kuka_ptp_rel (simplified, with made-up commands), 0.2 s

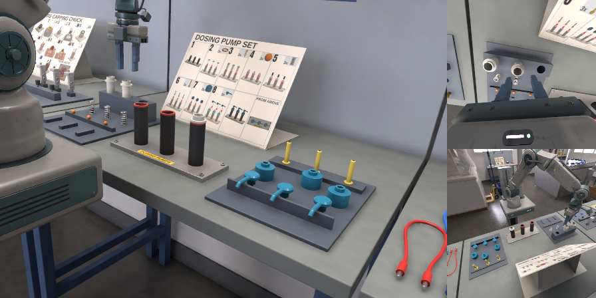R joints -13 37 19 88 -13 58 22, 564 255 154, -1 0 -100, 25 -97 -1, 40. Torso joints 562. Base. Camera -199 -610 339, 78 51 -36, 57 -82 8

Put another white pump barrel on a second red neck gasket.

PTP_REL {A1 -1.05, A2 1.57, A3 -0.27, A4 -1.22, A5 -0.37, A6 -0.33, A7 0.78}
